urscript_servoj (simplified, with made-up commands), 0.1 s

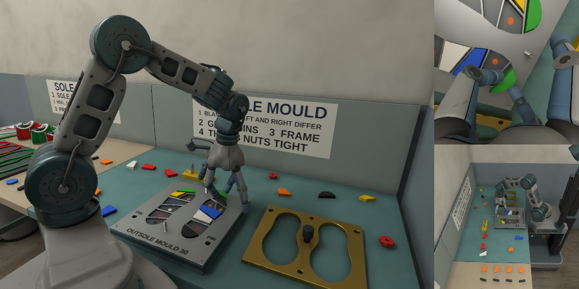R joints -61 95 22 103 -12 56 -2, 478 -29 62, 4 11 -99, 92 -39 0, 18, tips 0 -19 157, 98 0 155, 0 18 156, -103 0 154. Torso joints 516. Base. Camera -133 -315 450, 84 42 -34, 44 -90 0
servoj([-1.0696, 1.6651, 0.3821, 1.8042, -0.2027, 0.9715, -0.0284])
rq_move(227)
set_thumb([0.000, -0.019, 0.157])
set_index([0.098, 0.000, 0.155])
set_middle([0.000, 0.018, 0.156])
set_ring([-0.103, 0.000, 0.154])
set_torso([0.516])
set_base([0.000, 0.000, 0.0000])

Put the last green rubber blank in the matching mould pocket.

servoj([-1.0736, 1.6642, 0.3812, 1.8044, -0.1954, 0.9702, -0.0368])
rq_move(249)
set_thumb([0.000, -0.017, 0.156])
set_index([0.105, 0.000, 0.152])
set_middle([0.000, 0.015, 0.155])
set_ring([-0.107, 0.000, 0.151])
set_base([0.000, 0.000, 0.0001])
